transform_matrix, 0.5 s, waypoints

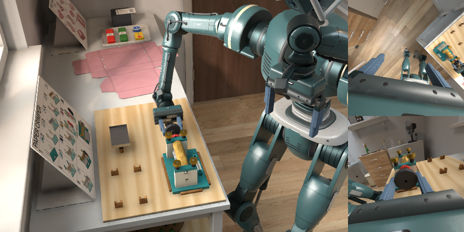R 302 -331 83, 50 86 -8, 87 -50 0, 53. L 405 217 478, 0 0 -100, 0 -100 0, 110. Base. Camera 1103 657 1065, -51 -63 -58, -75 66 -4
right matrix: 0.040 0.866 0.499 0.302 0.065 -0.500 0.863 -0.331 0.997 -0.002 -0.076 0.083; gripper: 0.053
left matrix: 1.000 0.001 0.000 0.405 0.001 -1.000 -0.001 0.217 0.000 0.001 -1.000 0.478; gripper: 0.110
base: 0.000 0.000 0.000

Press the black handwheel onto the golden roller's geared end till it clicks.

right matrix: 0.040 0.867 0.497 0.304 0.067 -0.499 0.864 -0.325 0.997 -0.001 -0.078 0.083; gripper: 0.043
